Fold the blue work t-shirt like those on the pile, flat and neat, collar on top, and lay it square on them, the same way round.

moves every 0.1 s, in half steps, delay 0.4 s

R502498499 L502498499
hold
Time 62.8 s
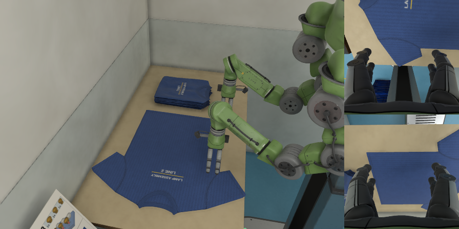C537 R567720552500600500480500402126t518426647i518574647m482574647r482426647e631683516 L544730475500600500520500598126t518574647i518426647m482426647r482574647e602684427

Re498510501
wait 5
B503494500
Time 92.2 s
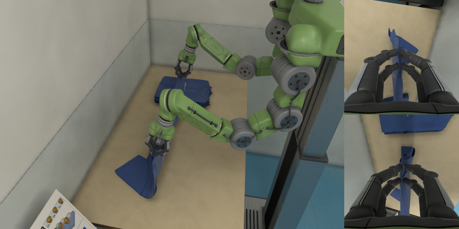C537 R512703608474596505595527481000t518497647i518512646m482509646r482492647e592673573 L482703460474596505406473519000t518501647i518485647m482489647r482505646e564683461

hold
hold
hold
hold
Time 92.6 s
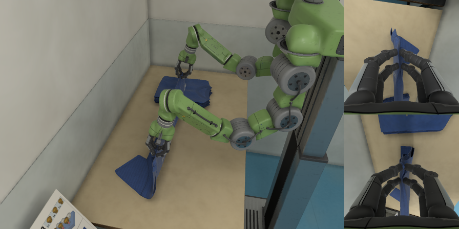C537 R512703608474596505595526481000t518497647i518512646m482509646r482492647e592673573 L483703460475597505405474519000t518501647i518485647m482489647r482505646e564683461

hold
hold
hold
hold
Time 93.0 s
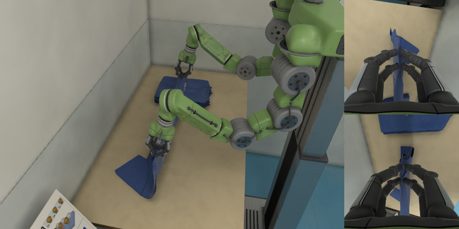C537 R512703608474596505595526481000t518497647i518512646m482509646r482492647e592673573 L483703460475597505405474519000t518501647i518485647m482489647r482505646e564683461

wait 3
B497500500
B485500500
B469500500
R514492498500500500500 B457500500
B453500500
B457500500
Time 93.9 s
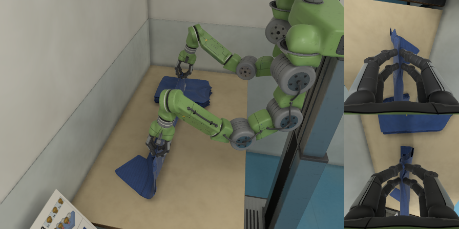C537 R513704608474597505595526481000t518497647i518512646m482509646r482492647e592673573 L483704460475597505405475519000t518501647i518485647m482489647r482505646e564683461

B470500500
B487500500
hold
hold
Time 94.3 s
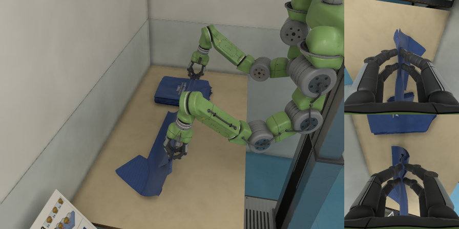C537 R532703604474597505595526481000t518497647i518512646m482509646r482492647e609673569 L503703456474597505405474519000t518501647i518485647m482489647r482505646e581683458

hold
hold
hold
R520490496
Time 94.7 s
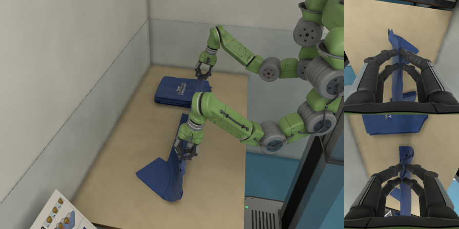C537 R537703603475597505595526481000t518497647i518512646m482509646r482492647e616673568 L507703455475597505405474519000t518501647i518485647m482489647r482505646e588683456

hold
hold
hold
L496502502
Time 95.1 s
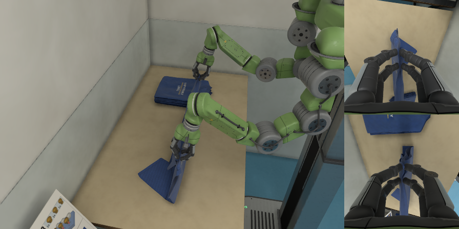C537 R536703603475597505595526481000t518497647i518512646m482509646r482492647e616673568 L507703456475597505405474519000t518501647i518485647m482489647r482505646e588683457

hold
hold
R514500498 L512500497
R514508498 L512508497
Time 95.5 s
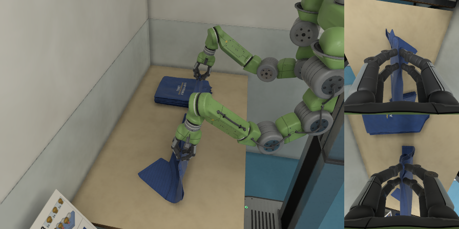C537 R536704603475597505595526481000t518497647i518512646m482509646r482492647e616673568 L506703456475597505405474519000t518501647i518485647m482489647r482505646e588683456

R512518497 L514518496
R514526496 L515526496
R520534496 L520532496
R526536495 L524538496
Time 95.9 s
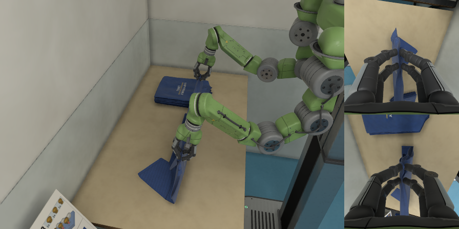C537 R538704603475597505595526481000t518497647i518512646m482509646r482492647e617674567 L508704455475597505405474519000t518501647i518485647m482489647r482505646e589684457

R530538494 L528540495
R532540493 L530538494
R530540494 L530538494
R528540495 L528540495
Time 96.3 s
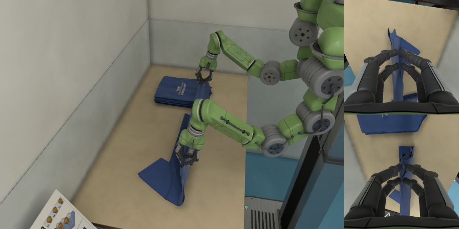C537 R541711602475597505595526481000t518497647i518512646m482509646r482492647e622677565 L512712455475597505405474519000t518501647i518485647m482489647r482505646e595688457

R528540495 L528542495
R528540495 L528540495
R528540495 L528540495
R528540495 L528538495
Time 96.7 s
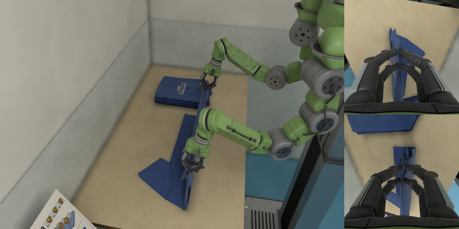C537 R547719601475597505595526481000t518497647i518512646m482509646r482492647e627681563 L517719453475597505405474519000t518501647i518485647m482489647r482505646e601692457

R528538495 L531540496
R530538494 L530540494
R530540494 L528538495
R530540494 L528538495
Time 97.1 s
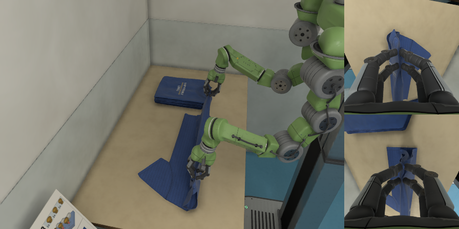C537 R552728599475597505595526481000t518497647i518512646m482509646r482492647e633684560 L523728452475597505405474519000t518501647i518485647m482489647r482505646e609695457

R531538496 L530540494
R530538494 L530538494
R528538495 L531538496
R531540496 L531538496
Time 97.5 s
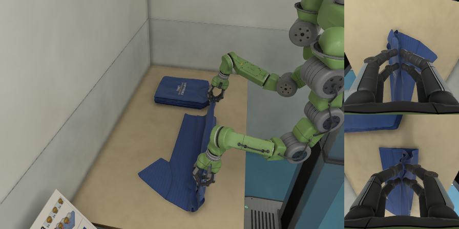C537 R559738598475597505595526481000t518497647i518512646m482509646r482492647e641688555 L529738451475597505405474519000t518501647i518485647m482489647r482505646e619698458

R531538496500502500500 L530538494
R530538494 L532538493
R532538493 L530538494
R533538495 L531538496
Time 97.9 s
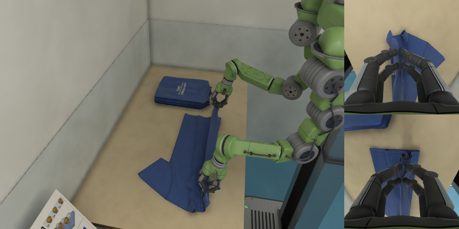C537 R565746597475597505595526481000t518497647i518512646m482509646r482492647e645689553 L535746450475597505405474519000t518501647i518485647m482489647r482505646e624699459

R531538496 L532538493
R530538494 L532538493
R532536493 L531538496
R533538495 L531538496
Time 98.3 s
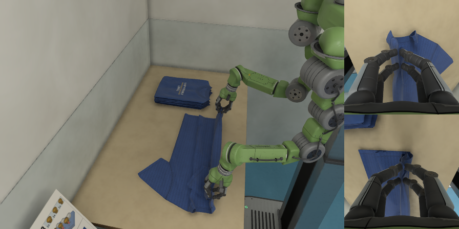C537 R571755595475597505595526481000t518497647i518512646m482509646r482492647e650690549 L541755448475597505405474519000t518501647i518485647m482489647r482505646e631699461

R530538494 L533538495
R532536493 L532536493
R500500500 L500500500
hold
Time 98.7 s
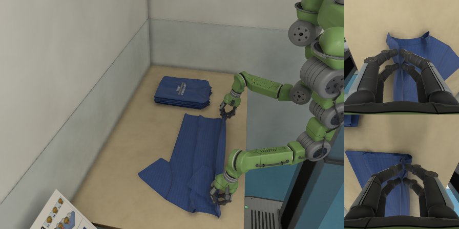C537 R578763594475597505595526481000t518497647i518512646m482509646r482492647e654691546 L548763447475597505405474519000t518501647i518485647m482489647r482505646e637699463

L492490501
R500500500
hold
hold
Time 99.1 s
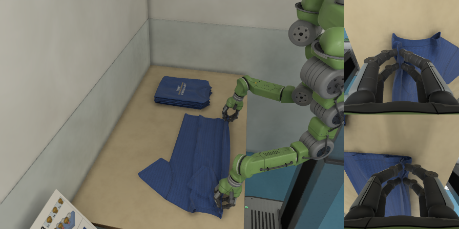C537 R580766594474596505595526481000t518497647i518512646m482509646r482492647e656691543 L550766447474597505405474519000t518501647i518485647m482489647r482505646e641698464

hold
hold
hold
hold
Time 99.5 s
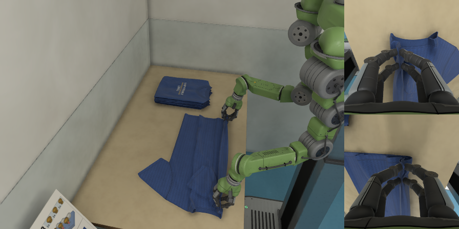C537 R580766594475597505595526481000t518497647i518512646m482509646r482492647e655691544 L550766447475597505405474519000t518501647i518485647m482489647r482505646e640698464

hold
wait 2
R496490502 L496490502
R490480502 L490480502
R484470503499500498500 L482470503499500498500
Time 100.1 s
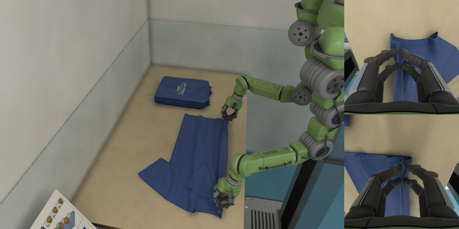C537 R580766594475597505595526481000t518497647i518512646m482509646r482492647e655691544 L550766447475597505405474519000t518501647i518485647m482489647r482505646e640698464

R478462505 L476462504
R470452506499500498500 L470454506501500497500
R465446509 L466448506501500497500
R463444509499500498500 L464444507
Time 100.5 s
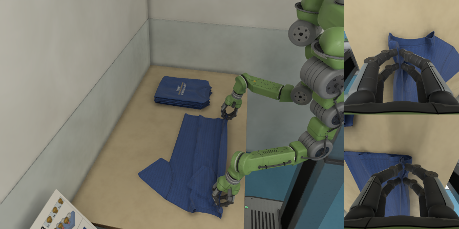C537 R579764594475597505595526481000t518497647i518512646m482509646r482492647e655691545 L549764447475597505405474519000t518501647i518485647m482489647r482505646e639698464

R464444507 L462442508499500498500
R462444508 L461444506
R462444508 L461446506
R462446508501500502500 L462448508501500502500
